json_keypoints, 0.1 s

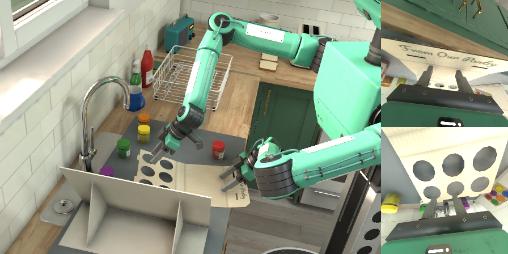R 705 -137 110, 53 -10 -84, 20 98 1, 40. L 464 -55 41, 66 -13 -74, 20 98 0, 59. Base. Camera 935 1098 1071, -23 -81 -55, -97 21 9
{"right": {"points": [641.7, -125.5, 211.2, 699.2, -167.0, 109.8, 711.1, -107.9, 110.3]}, "left": {"points": [385.0, -38.5, 129.6, 472.2, -16.0, 41.0, 456.5, -93.2, 41.0]}, "base": [0.0, 0.0, 0.000]}

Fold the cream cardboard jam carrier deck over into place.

{"right": {"points": [672.0, -124.0, 224.2, 715.6, -167.2, 115.4, 729.4, -99.3, 116.0]}, "left": {"points": [387.7, -37.6, 122.9, 473.9, -14.5, 33.4, 458.3, -91.9, 33.3]}, "base": [0.1, 0.2, 0.000]}
